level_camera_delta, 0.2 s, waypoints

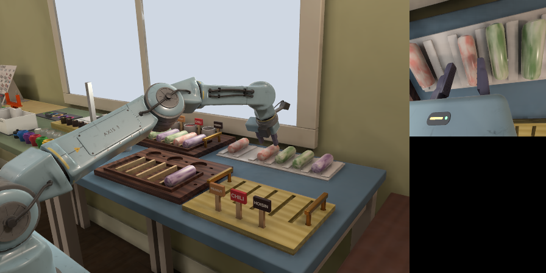R 214 351 1065, 31 88 36, 78 -2 -62, 42. Base. Camera 415, -1 29 96, 100 5 0

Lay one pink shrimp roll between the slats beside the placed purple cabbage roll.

R498512499500502500500 B500500500
